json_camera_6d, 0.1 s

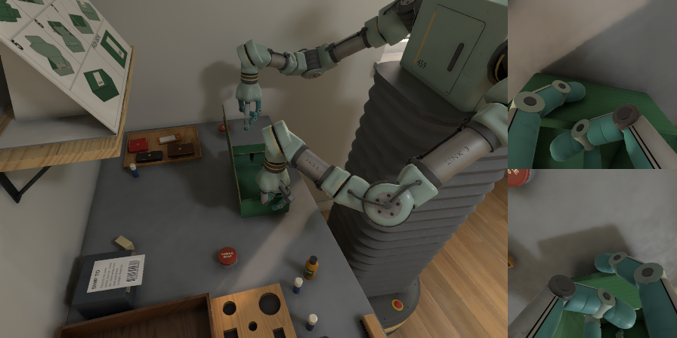R -23 -178 1049, -5 81 59, 83 36 -43, 41, tips 0 29 102, 10 6 147, -39 22 147. L 44 109 843, -7 77 63, -58 49 -65, 36, tips 0 -27 101, 15 -9 147, -29 -17 146. Base. Camera 696, 2 -74 -67
{"right": {"position": [-0.023, -0.178, 1.049], "rotation": [0.558, -0.465, 0.688, 0.829, 0.359, -0.429], "gripper": 0.041, "thumb": [0.000, 0.029, 0.102], "index": [0.010, 0.006, 0.147], "middle": [-0.039, 0.022, 0.147]}, "left": {"position": [0.044, 0.109, 0.843], "rotation": [0.812, 0.414, -0.411, -0.579, 0.487, -0.654], "gripper": 0.036, "thumb": [0.000, -0.027, 0.101], "index": [0.015, -0.009, 0.147], "middle": [-0.029, -0.017, 0.146]}, "base": [0.000, 0.000, 0.000]}

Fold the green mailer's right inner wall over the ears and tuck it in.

{"right": {"position": [-0.024, -0.177, 1.050], "rotation": [0.558, -0.463, 0.689, 0.829, 0.356, -0.431], "gripper": 0.041, "thumb": [0.000, 0.028, 0.102], "index": [0.010, 0.006, 0.146], "middle": [-0.039, 0.022, 0.147]}, "left": {"position": [0.045, 0.116, 0.848], "rotation": [0.815, 0.403, -0.417, -0.576, 0.488, -0.656], "gripper": 0.033, "thumb": [0.000, -0.024, 0.113], "index": [0.013, -0.009, 0.147], "middle": [-0.029, -0.017, 0.146]}, "base": [0.000, 0.000, 0.000]}
